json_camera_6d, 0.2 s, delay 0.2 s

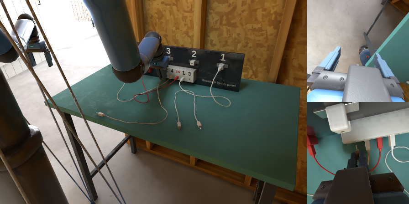R 49 -132 1127, 24 63 74, 86 21 -46, 11. L -607 -208 1196, 7 85 53, 98 5 -21, 94. Base. Camera 546, -7 -85 -53
{"right": {"position": [0.049, -0.132, 1.127], "rotation": [0.446, -0.749, 0.490, 0.862, 0.214, -0.459], "gripper": 0.011}, "left": {"position": [-0.607, -0.208, 1.196], "rotation": [0.205, -0.531, 0.822, 0.976, 0.051, -0.211], "gripper": 0.094}, "base": [0.000, 0.000, 0.000]}

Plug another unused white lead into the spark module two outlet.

{"right": {"position": [0.050, -0.133, 1.130], "rotation": [0.444, -0.750, 0.490, 0.864, 0.212, -0.457], "gripper": 0.000}, "left": {"position": [-0.607, -0.208, 1.196], "rotation": [0.205, -0.531, 0.822, 0.976, 0.051, -0.211], "gripper": 0.094}, "base": [0.000, 0.000, 0.000]}
